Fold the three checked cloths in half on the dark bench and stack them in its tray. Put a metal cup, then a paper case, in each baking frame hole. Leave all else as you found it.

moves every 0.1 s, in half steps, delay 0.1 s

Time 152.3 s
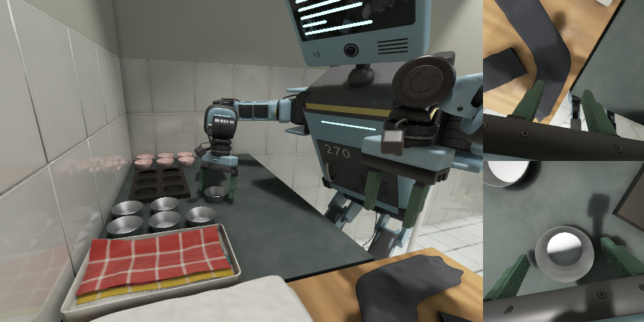C518 R484584422492598485413500549101e483524507 L567551336500600500449500586055e632514300

R500500500500500500497
hold
R500500500500500500497
hold
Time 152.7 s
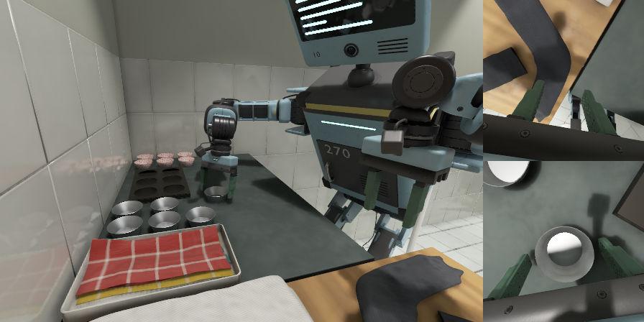C518 R484584422492598485413500549095e483524507 L567551336500600500449500586055e632514300

R500500500500500500497
hold
R500500500500500500497
hold
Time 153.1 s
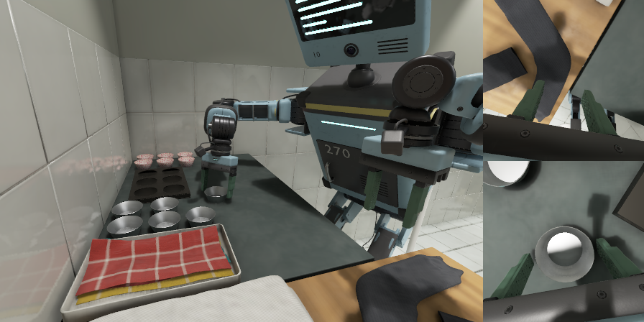C518 R484584422492598485413500549089e483524507 L567551336500600500449500586055e632514300

R500500500500500500497
hold
R500500500500500500497
hold
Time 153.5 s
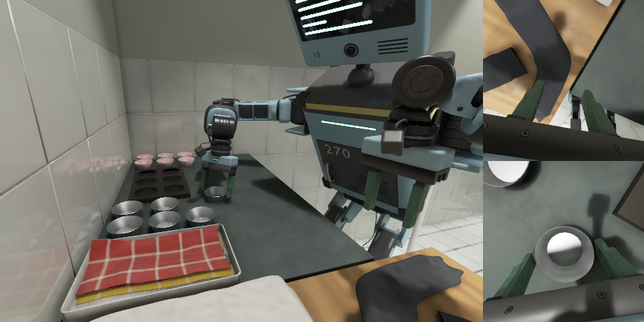C518 R484584422492598485413500549083e483524507 L567551336500600500449500586055e632514300

R500500500500500500497
hold
R500500500500500500497
hold
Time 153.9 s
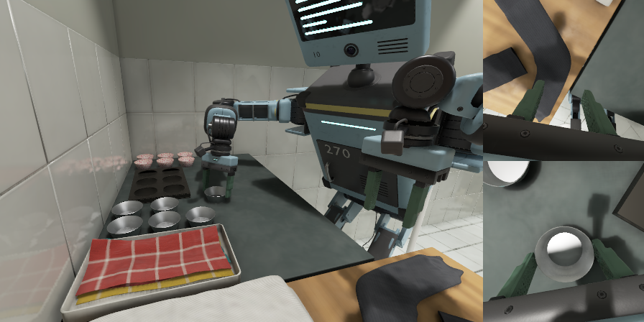C518 R484584422492598485413500549077e483524507 L567551336500600500449500586055e632514300

R500500500500500500497
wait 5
R500494500
R500484500
R497470503
R491460510
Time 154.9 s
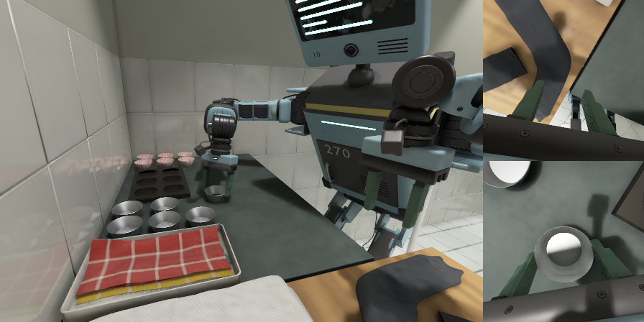C518 R484582422492599485413500549077e483523507 L567551336500600500449500586055e632514300

R474458524
R457460540500498500500e512478539
R445468553
R436476561500498500500
